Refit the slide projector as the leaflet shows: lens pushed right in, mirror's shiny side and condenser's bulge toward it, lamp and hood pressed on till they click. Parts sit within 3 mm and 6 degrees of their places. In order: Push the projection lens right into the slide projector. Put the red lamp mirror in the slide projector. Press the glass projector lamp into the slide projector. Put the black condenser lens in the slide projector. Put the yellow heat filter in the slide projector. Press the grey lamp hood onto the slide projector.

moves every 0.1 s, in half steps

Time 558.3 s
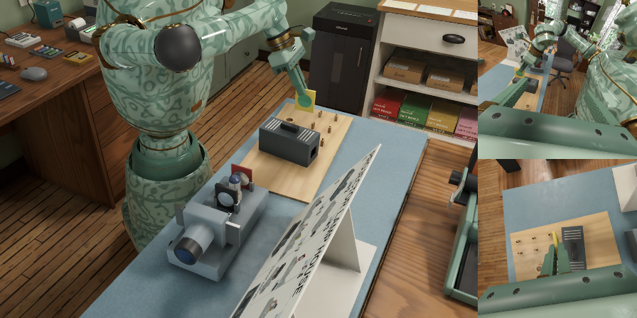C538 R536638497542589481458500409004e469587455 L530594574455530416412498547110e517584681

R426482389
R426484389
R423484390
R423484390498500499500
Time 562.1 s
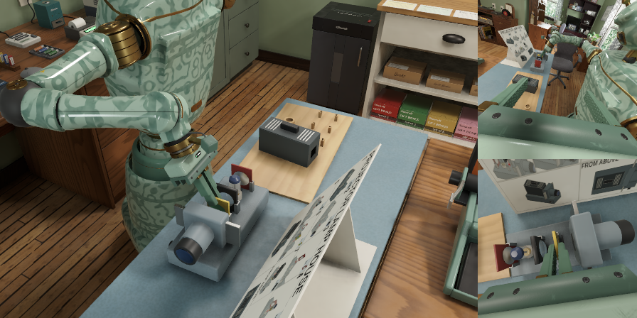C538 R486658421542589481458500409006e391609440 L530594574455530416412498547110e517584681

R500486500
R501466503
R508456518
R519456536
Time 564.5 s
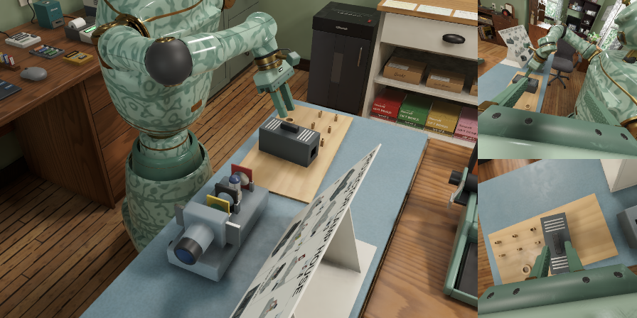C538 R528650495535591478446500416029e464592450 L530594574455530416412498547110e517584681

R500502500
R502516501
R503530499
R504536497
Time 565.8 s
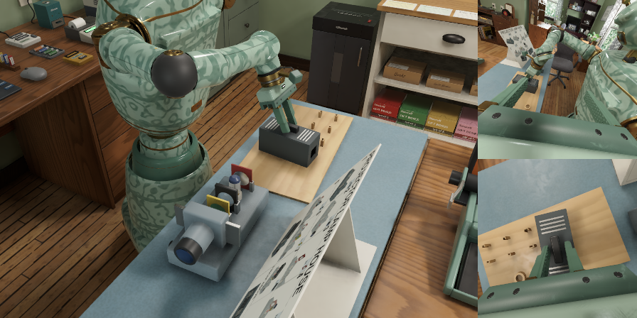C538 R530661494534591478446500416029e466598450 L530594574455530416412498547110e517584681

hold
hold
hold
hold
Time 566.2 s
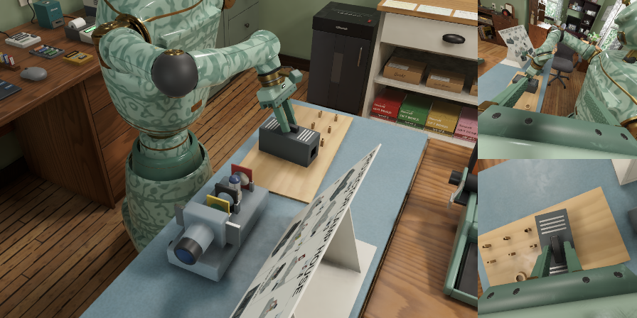C538 R530661494534591478446500416015e467598450 L530594574455530416412498547110e517584681

hold
hold
R498490499
R498472499
R497454489500504500500
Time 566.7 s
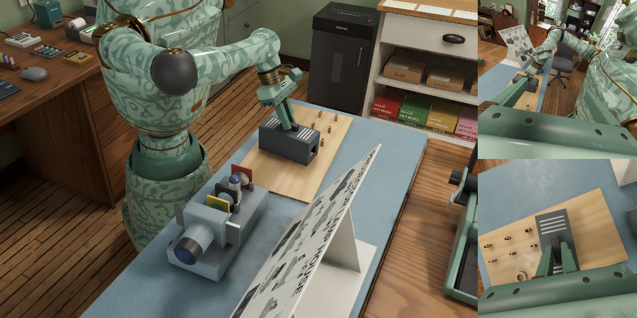C538 R530658494534591478446500416015e466597450 L530594574455530416412498547110e517584681

R492444473500514500500
R488442455500532500500
R485448444500548500500
R483454436500558500500
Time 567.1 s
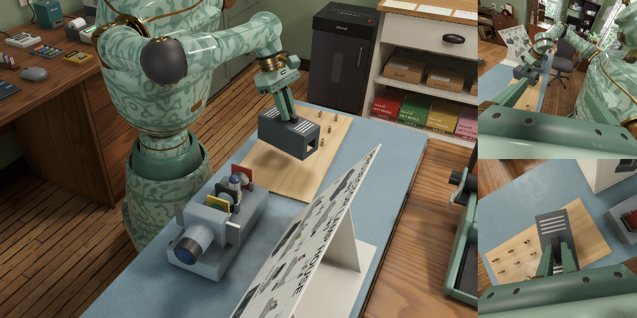C538 R528647485529591471429500430015e462590449 L530594574455530416412498547110e517584681

R480456432500562500500
R478458431500564500500
R478462431499564502500
R478464431499562502500
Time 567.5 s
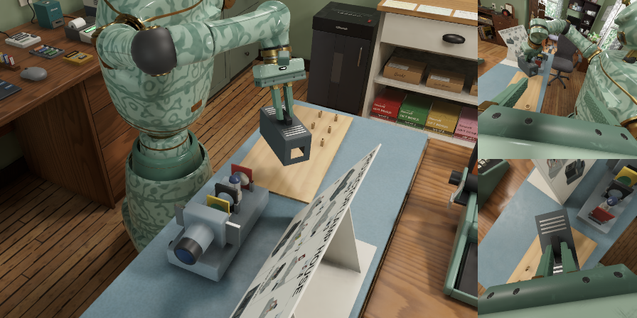C538 R524638470512592462405500470015e458585449 L530594574455530416412498547110e517584681

R478464431498562499500
R478466431498564499500
R475468432499564502500
R477468433499558502500
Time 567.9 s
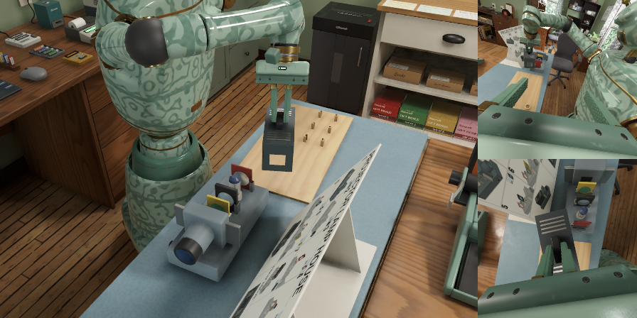C538 R519631455493592460401500516015e456581449 L530594574455530416412498547110e517584681

R481472435497550501500
R483482443498536499500
R487492457
R492498473497504501500
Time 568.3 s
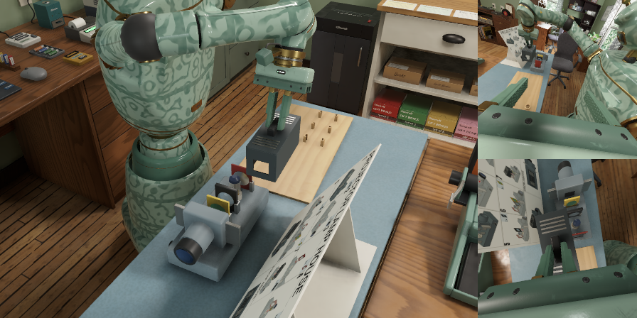C538 R516627443483592463409500541015e454579449 L530594574455530416412498547110e517584681

hold
R498500499500500500500
hold
hold
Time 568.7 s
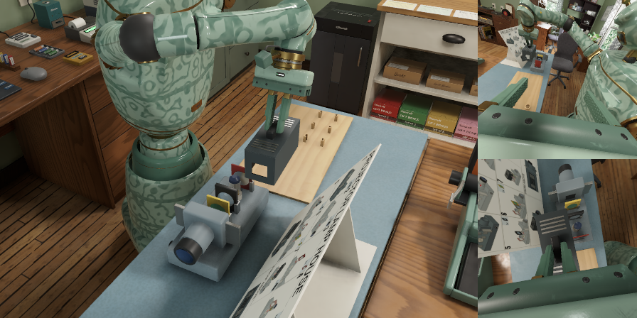C538 R516627442483591463409500542015e454579449 L530594574455530416412498547110e517584681

hold
hold
hold
R499498502
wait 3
R481498494
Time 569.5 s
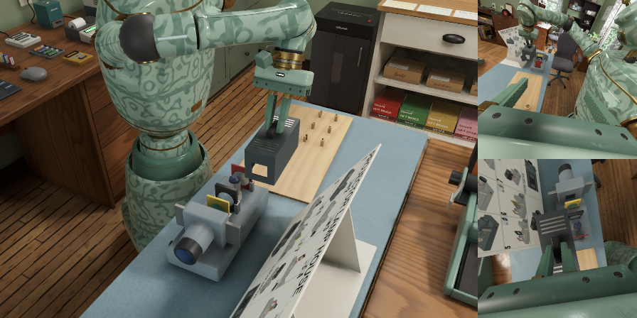C538 R515627442483591463409500542015e454579449 L530594574455530416412498547110e517584681

R462498486
R447498480
R442498477500502500500
R443498478
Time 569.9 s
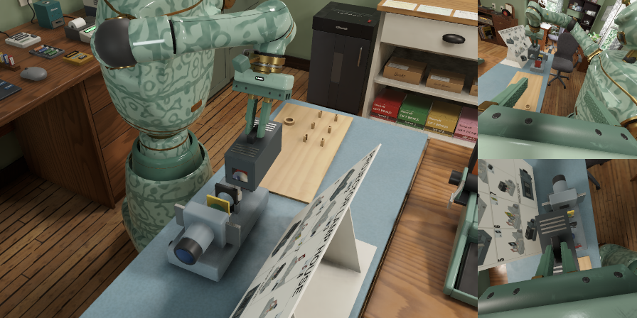C538 R504627437483591463409501542015e444579444 L530594574455530416412498547110e517584681

R445500479
R449504481
R452510483
R466520488
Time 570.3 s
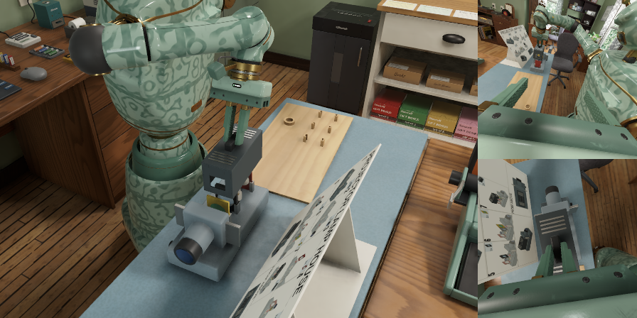C538 R494629433483591463409501542015e433581441 L530594574455530416412498547110e517584681

R481532494
R492542498499500502500
R498544499
R499542502
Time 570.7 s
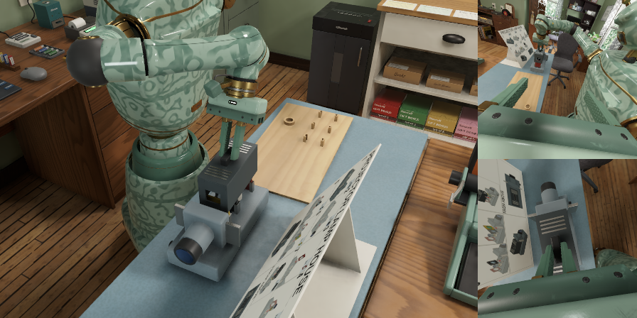C538 R492638433482591463409500542015e431586439 L530594574455530416412498547110e517584681

R499540502
R499536502
R500530500
R497526501
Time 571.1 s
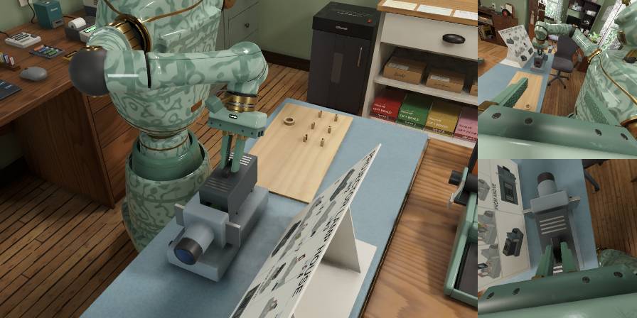C538 R492646433483591463409500542015e431590438 L530594574455530416412498547110e517584681

R497520501
R499510502
hold
hold
hold
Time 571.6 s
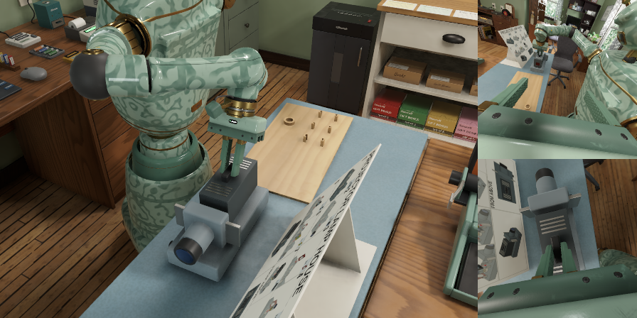C538 R492648433483591463409500542015e431592437 L530594574455530416412498547110e517584681

R498506499
R498512499
R498514499
R496514498
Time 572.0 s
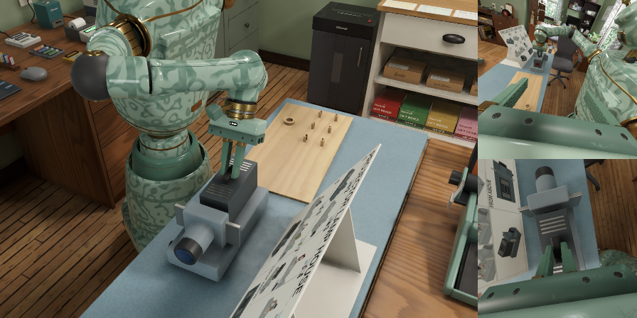C538 R492650433482591462409500542015e432593437 L530594574455530416412498547110e517584681

R496522495
R496528495
R494528494
R494526494
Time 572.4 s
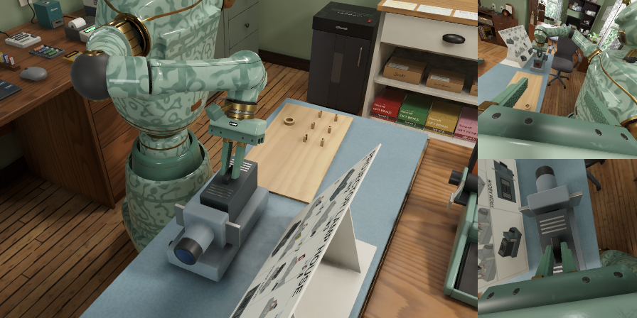C538 R492650433483591462409501542015e432593437 L530594574455530416412498547110e518584681

R495516497
R496504498
R497496501
R497492501
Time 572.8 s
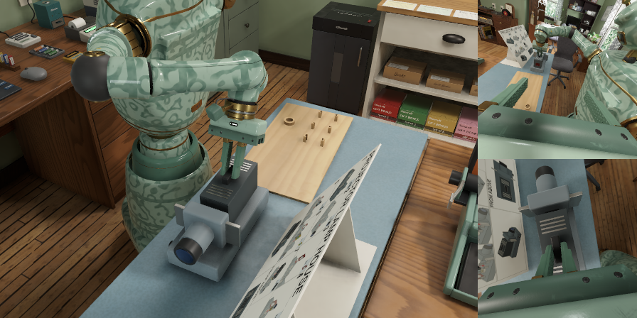C538 R492650433483591462409500542015e432593437 L530594574455530416412498547110e518584681

R497490501
hold
hold
R497490501501502498540
R497490501501502498540
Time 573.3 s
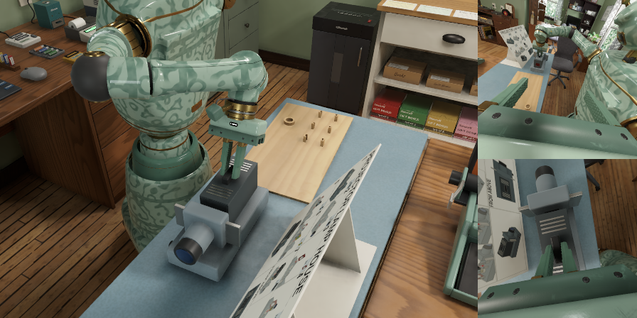C538 R492650433483591462409500542016e431593437 L530594573455530416412498547110e517584681

R497494501500500500540
hold
hold
R499500502
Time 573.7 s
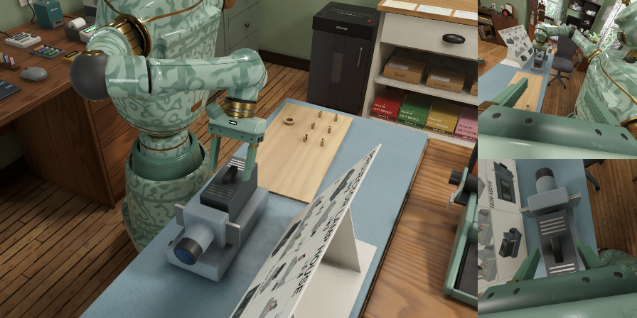C538 R492649433483591462409500542070e431592437 L530594573455530416412498547110e518584681

R499488502
R499470502
R495448504
R490428510
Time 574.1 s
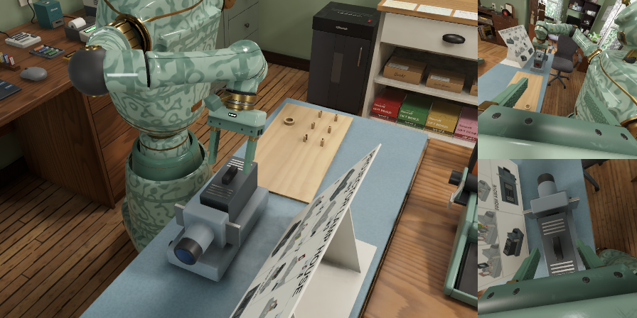C538 R492643433483591462409500542070e431589438 L530594574455530416412498547110e517584681

R478422524
R465426540
R453438549
R448452554
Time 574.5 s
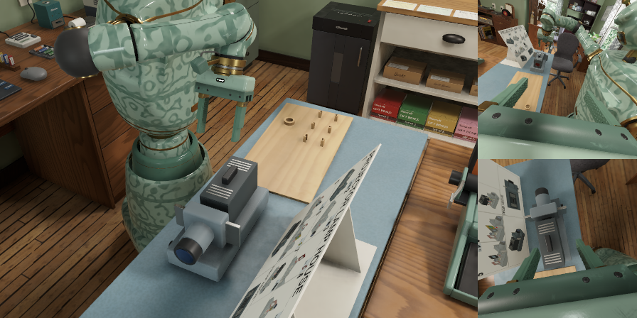C538 R485627441483591462409501542070e425581440 L530594574455530416412498547110e517584681

R453466549
R463476539
R477484526
hold
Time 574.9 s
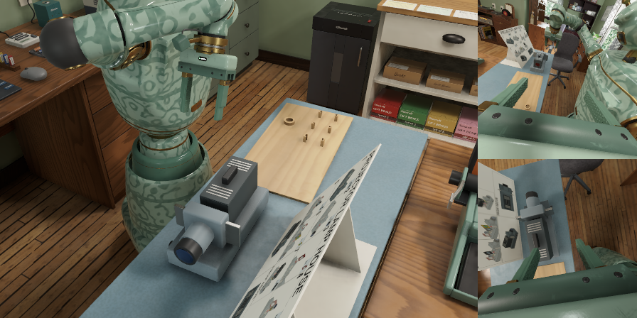C538 R477622449483591462409501542070e420578441 L530594574455530416412498547110e517584681

hold
hold
hold
hold
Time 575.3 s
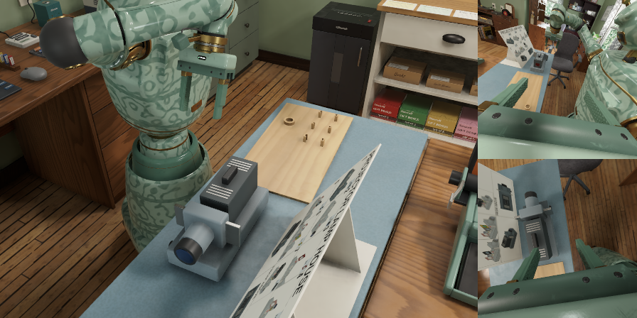C538 R477621449483591462409500542070e420578441 L530594574455530416412498547110e517584681

hold
hold
hold
hold
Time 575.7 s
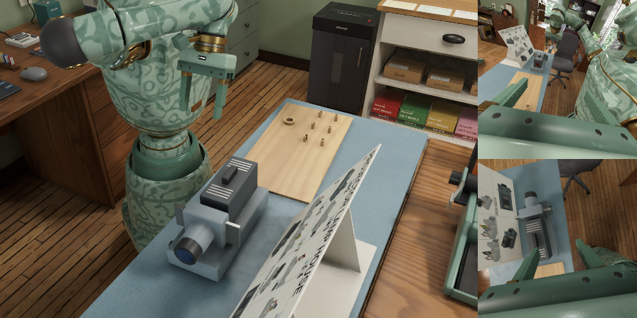C538 R477622449483591462409500542070e420578441 L530594574455530416412498547110e517584681

hold
hold
hold
hold
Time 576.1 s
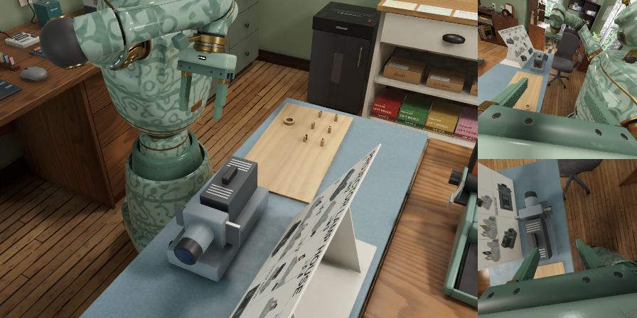C538 R477622449483591462409500542070e420578441 L530594574455530416412498547110e517584681

done
